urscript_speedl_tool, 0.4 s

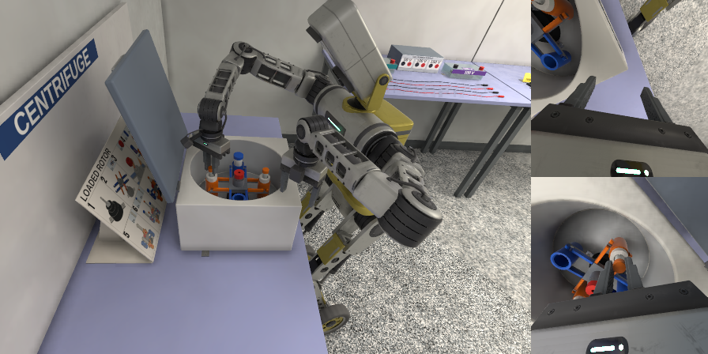R -109 647 796, 0 100 0, -83 0 55, 21. L 148 583 631, 0 100 0, 82 0 -58, 80. Base. Camera 1585, 7 64 76, 99 -10 0

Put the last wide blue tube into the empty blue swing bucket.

speedl(in_tool([0.000, 0.000, -0.001, -0.01, 0.01, 0.00]), a=5) # right
rq_move(172) # right
speedl(in_tool([0.000, 0.000, 0.000, 0.00, 0.00, 0.00]), a=5) # left
rq_move(69) # left
set_base([0.000, 0.000, 0.000])
